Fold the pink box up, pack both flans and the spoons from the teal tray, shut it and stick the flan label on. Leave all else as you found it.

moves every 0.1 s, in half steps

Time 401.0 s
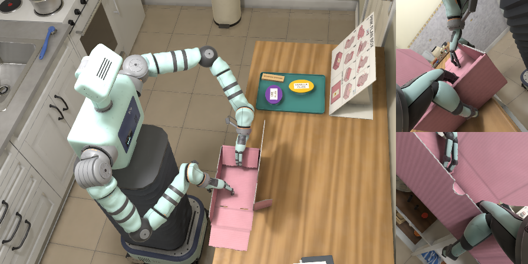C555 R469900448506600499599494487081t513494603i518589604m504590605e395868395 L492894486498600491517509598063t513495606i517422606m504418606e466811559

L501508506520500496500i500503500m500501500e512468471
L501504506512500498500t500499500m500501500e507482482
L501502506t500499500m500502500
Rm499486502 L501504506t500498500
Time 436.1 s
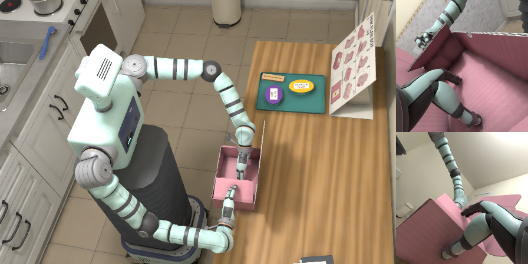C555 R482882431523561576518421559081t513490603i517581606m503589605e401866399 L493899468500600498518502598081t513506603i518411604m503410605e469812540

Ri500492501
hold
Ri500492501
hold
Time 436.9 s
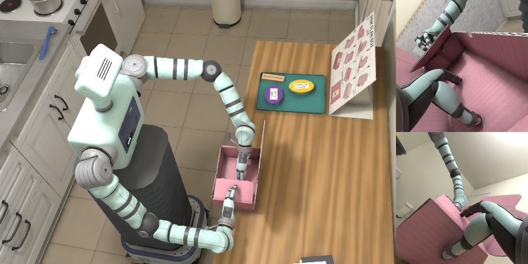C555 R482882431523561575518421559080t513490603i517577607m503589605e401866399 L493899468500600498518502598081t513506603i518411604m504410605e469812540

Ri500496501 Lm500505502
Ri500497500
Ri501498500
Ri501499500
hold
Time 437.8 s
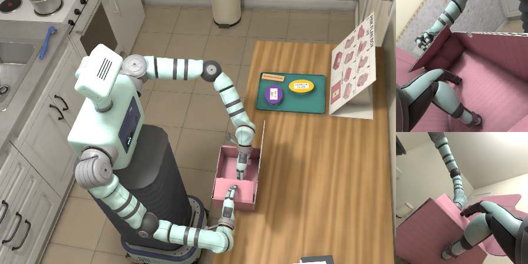C555 R482882431523562575518421559081t513490603i518580606m503589605e401866399 L493899468500600498518502598081t513506603i518411604m503410605e469812540

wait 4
Lm500505501
Ri500497500
hold
Ri499496501
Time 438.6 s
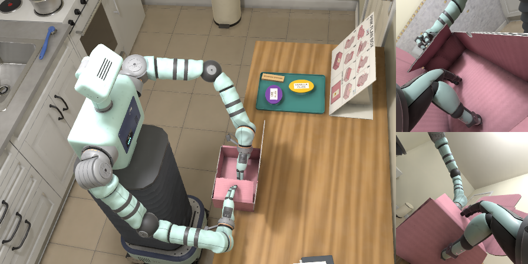C555 R482882431523562575518421559081t513490603i518580606m503589605e401866399 L493899467500600498518502598081t513507603i518411604m503410605e469812540

R500500502t500502501i499494502m500499500
R503500504492494502500
R505502505484488503500t500503501i500493501m500497500
R506504507481486506500i500495501 Lm501505502
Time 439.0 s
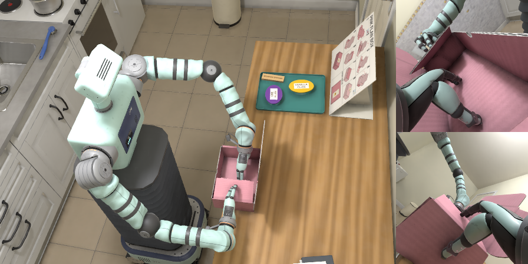C555 R483883431519566573516425564078t513492604i517578607m503587605e404864398 L493899467500600498518502598081t513507603i518411604m503410605e469812540

R506504507480488504500t500503500i501503499m500497500
R503504505480492504500t500505501i501505499m500499500
R501504506478496504500t500508502i500503500m500498501
R501504506478498504500
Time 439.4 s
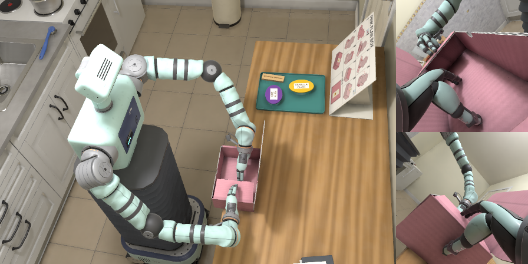C555 R483884432512577563514436575074t513497605i518582606m503585605e407862396 L493899467500600498518502598081t514507603i518411604m504410605e469812540

R501506506478498504500t500506501i500497500m500497500
R501506506478500504500i500498500m500498500
R501506506476500503500
R501508506478500503500 Lm500505503
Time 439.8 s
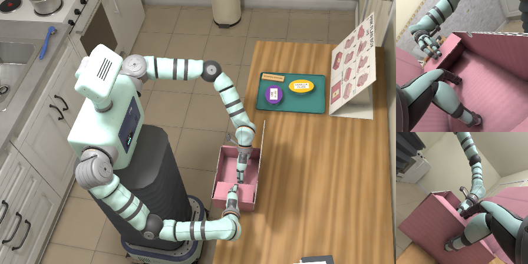C555 R484886433509585551515448584066t513502606i517578607m503582606e407861395 L493899467501600498518502598081t513507603i518411604m504410605e469812540

R499510506478500504500t499502500
R500512502478500504500
R500514500478500504500 Lt500502501
R500514500478500504500 Lt499503501
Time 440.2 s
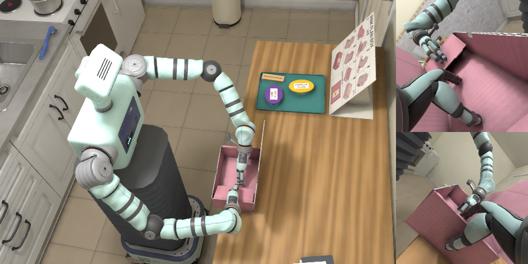C555 R484889433507593537516463591064t513503606i517577608m503582606e408860394 L493899468500600498518502598081t513506603i518411604m503410606e469812540

R500516498476500503500t500499500e505498505 Lt499504500m500504501
R500516498476500503500 Lt499504499
R500514498478500504500
R499512496478500504500
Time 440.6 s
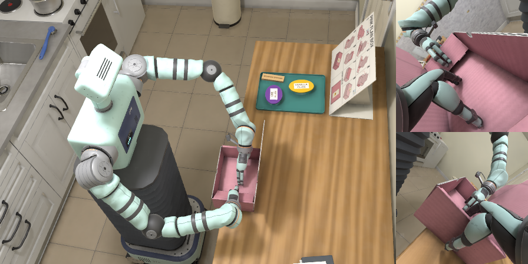C555 R483893432503598518517481597065t513503606i517577607m503582606e409859394 L493899467500600498518502598081t513510603i518411604m503410605e469812540

R499512494476500505500t500501500 Lt500502499
R499510494476500505500
R499508494480500502500
R498506492488500500500
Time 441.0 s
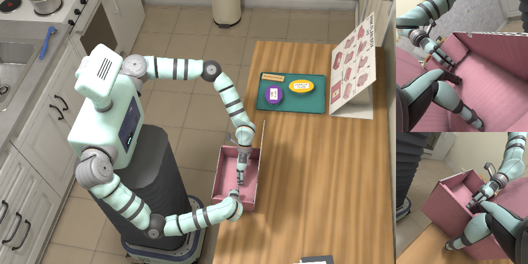C555 R483895430500600502518498598064t513503606i517577607m503582606e411858394 L493899468500600498518502598081t513512602i518411604m503410605e469812540

R496504493 Lt500499501
R496504493
R498504492 Lt500499501
R498504492
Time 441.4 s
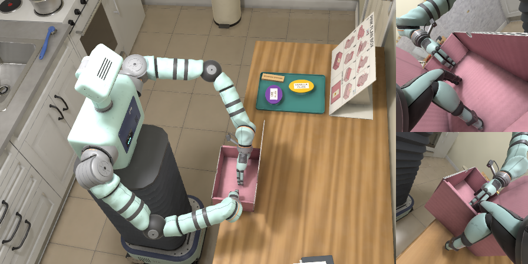C555 R483896429500600500518500598064t513504606i517578607m503582606e410858393 L493899468500600498518502598081t513512603i518411604m503410605e469812540

R498504492 Lt500498501
hold
Lm501505501
hold
hold
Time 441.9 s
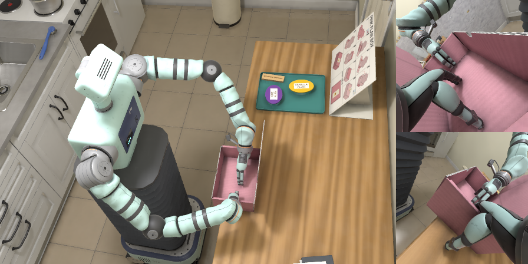C555 R483897428500600500518500598064t513504606i517578607m503582606e410858393 L493899468500600498518502598081t513511603i518411604m504410605e469812540

hold
Ri500501499
Lt501498501
Lm500506502
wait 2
Rt500501500i500500499 Lt500498501
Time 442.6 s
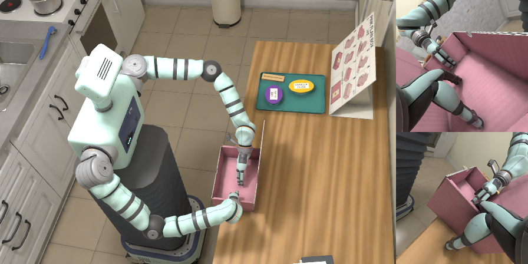C555 R483897428500600500518500598064t513504606i517577607m503582606e410858393 L493899468500600498518502598081t513511603i518411604m504410605e469812540

Rt500503500i500500499m500499500 Lm500506503
Rt500504500i500499499
Rt500504500i500499499m500498500
Rt500505500i500498499m500498500 Lt500498501
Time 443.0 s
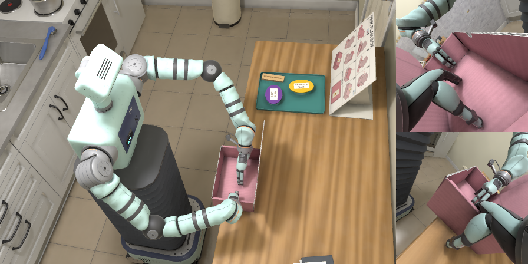C555 R483897428500600500518500598059t513507606i517575608m503581606e410858393 L493899468500600498518502598081t513510603i518411604m503410605e469812540

Rt500505500i500497499m500497500
Rt500506500i500497499m500497500
Rt500506500i500497499m500497500
Rt500507499i500496498m500497500
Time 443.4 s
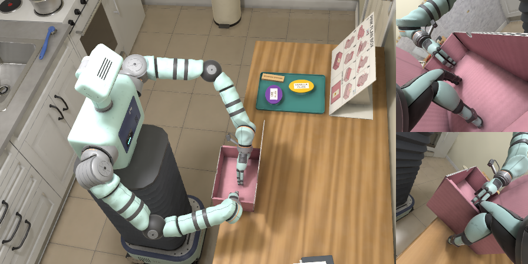C555 R483897428500600500518500598048t513514606i517571608m503578606e410858393 L493899468500600498518502598081t513510603i518411604m503410606e469812540

Rt500506499i500495498m500497500 Lt500499500m500507501
Rt501514496i500486496m500488499
Rt501514495i500484496m500487498
Rt501514495i500482496m500487498 Lt500499500
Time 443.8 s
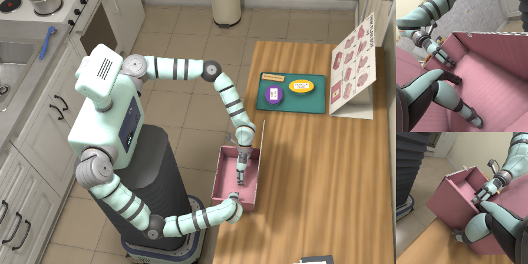C555 R483897428500600500518500598026t514528602i517566605m503567605e410858393 L493899467500600498518502598081t513510603i518411604m503409605e469812540

Rt501512496i500481496m500489498
Rt501512496
Rt501513495i500482496m500490498 Lt500501500
Rt501515495i500482496
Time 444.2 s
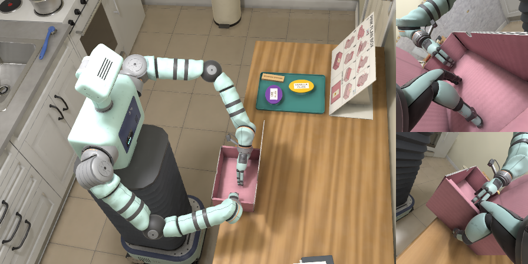C555 R483897428500600500518500598020t514529602i517561605m503562604e410858393 L493899467500600498518502598081t513510603i518411604m503409605e469812540

Rt501517494i500482496m500491499 Lt500502499m500509503
Rt502518493i500482495m500492498 Lt500503499
Rt502519492i500482495m500492499 Lt499503498
Rt502520491i499483494m500492498 Lt499502499
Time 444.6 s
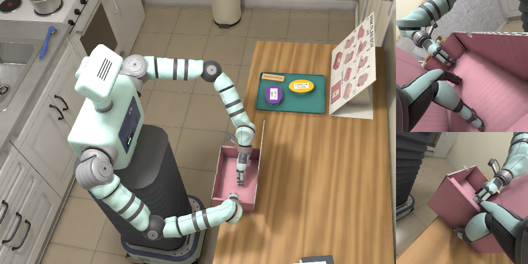C555 R483898427500600500518500598009t514533602i518554604m503555604e410858393 L493899467500600498518502598081t513513602i518411604m503410605e469812540

Rt502521490i499484494 Lt500499501
Rt503522489i499485494m501494498
Rt503523488i500485495m501495499
Rt503524487m500493498
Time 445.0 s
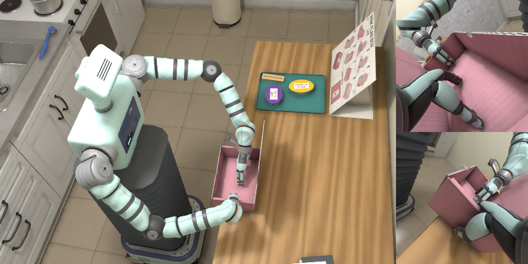C555 R483897427500600500518500598004t514534602i518550604m504551603e410858393 L493899467500600498518502598081t513511603i518411604m503411605e469812540

Rt503526486i499485494m500492498
Rt504527485i499483493m500491497 Lt500499501
hold
Rt504528484
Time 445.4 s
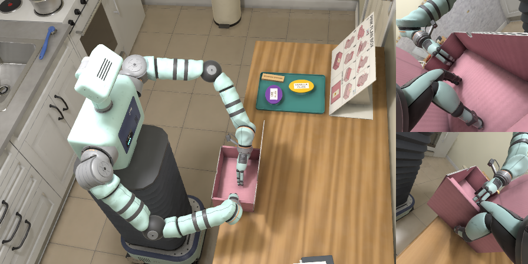C555 R483897427500600500518500598003t515534602i521549604m504550604e410858393 L493899467500600498518502598081t513511603i518411604m503410605e469812540

Lm501507502
R497500505
R497506505 Lt500499501m500507501
R499514504
R496522503t503527484m500492496
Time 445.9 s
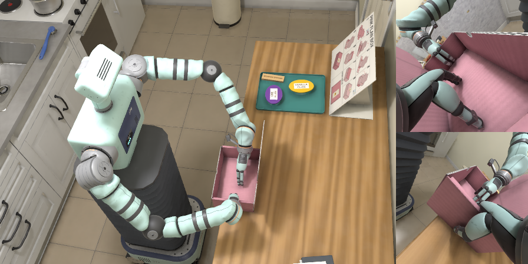C555 R483898427501600500518500598003t515533602i522549604m504550604e410858393 L493899467501600498518502598081t513511603i518411604m503410605e469812540

R496526503498500502500t502520491i495487495m500494498
R498528502t500506498i498497499m500498500
Rt500499500i501501500m500501500
R498524502t500499500i502502500m500502500 Lm502508502
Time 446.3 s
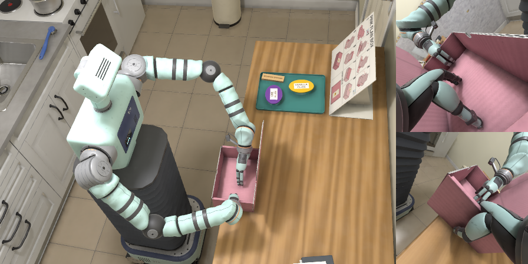C555 R483899427500600500518500598006t514531603i520549604m503550604e411858394 L493899467501600498518502598081t512510603i518411604m502410605e469813540

Rt500499499i502503500m500503500 Lt502499500
Ri501503500m500503500
Rt500494500i501507500m500507500
Rt499485501i499512501m500512501 Lt501500500
